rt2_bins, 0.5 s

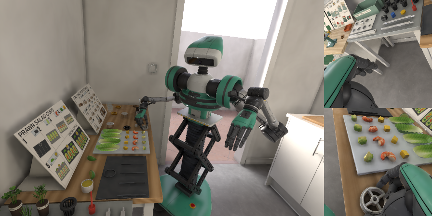R 221 -319 805, -8 36 -93, 97 23 0, 35, tips 16 12 125, 15 80 126, 7 44 74, -10 40 66, -21 39 59. L 370 386 1064, 0 0 -100, -100 0 0, 96, tips 15 12 123, 21 -106 124, 4 -106 125, -13 -107 122, -28 -104 102. Base. Camera 1052 570 1397, -71 -62 -33, -68 73 10

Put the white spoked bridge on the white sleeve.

0 128 127 137 128 128 128 205 128 130 128 128 126 128 128 128 126 128 128 126 128 128 126 128 128 128 128 128 128 0 128 128 128 128 128 128 128 128 128 128 128 128 128 128 128 128 128 128
